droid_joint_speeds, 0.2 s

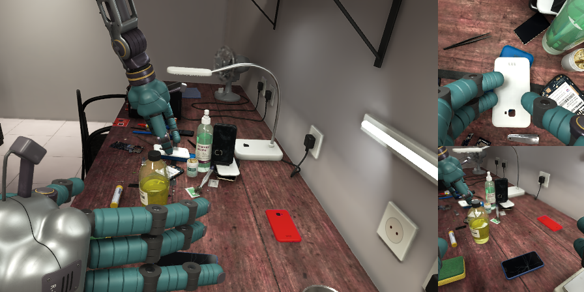R joints 67 54 22 105 58 49 -73, 639 -336 219, 60 74 -30, 78 -62 2, 202, tips 0 -119 232, 37 116 235, 0 116 235, -37 165 206. L joints -14 64 -29 102 136 3 -44, 759 227 62, 33 5 -94, 0 -100 -5, 37, tips 0 31 231, 37 -23 232, 0 -34 236, -37 -125 232. Torso joints 224. Camera 656 -742 525, 26 86 -43, 97 -25 9

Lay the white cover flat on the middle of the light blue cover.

[0.00, 0.00, 0.00, 0.00, 0.00, 0.01, 0.00, 0.00, 0.000, 0.000, 0.000, 0.000, 0.000, 0.000, 0.000, 0.000, 0.000, 0.000, 0.000, 0.000, 0.27, 0.05, 0.22, -0.28, -0.12, -0.18, 0.02, 0.89, 0.000, 0.000, 0.000, 0.000, 0.000, 0.000, 0.000, 0.000, 0.000, 0.000, 0.000, 0.000, 0.000]
